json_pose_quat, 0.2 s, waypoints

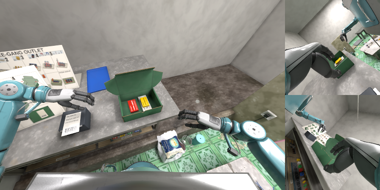R 332 -204 952, 29 61 -74, 32 67 67, 50, tips 15 14 124, 21 79 126, 4 80 125. L 377 260 1022, 9 -49 -87, -15 85 -50, 50, tips 15 -14 124, 21 -79 125, 4 -79 125. Base. Head 0 50. Camera 134 1 1391, 64 0 -77, 0 -100 0
{"right": {"position": [0.332, -0.204, 0.952], "rotation": [0.078, 0.203, 0.910, 0.353], "gripper": 0.050, "thumb": [0.015, 0.014, 0.124], "index": [0.021, 0.079, 0.126], "middle": [0.004, 0.080, 0.125]}, "left": {"position": [0.377, 0.260, 1.022], "rotation": [0.023, -0.085, 0.962, -0.258], "gripper": 0.050, "thumb": [0.015, -0.014, 0.124], "index": [0.021, -0.079, 0.125], "middle": [0.004, -0.079, 0.125]}, "base": [0.000, 0.000, 0.000], "head": [0.000, 0.879]}

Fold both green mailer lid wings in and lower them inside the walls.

{"left": {"position": [0.377, 0.259, 1.022]}, "base": [0.003, -0.027, 0.107]}
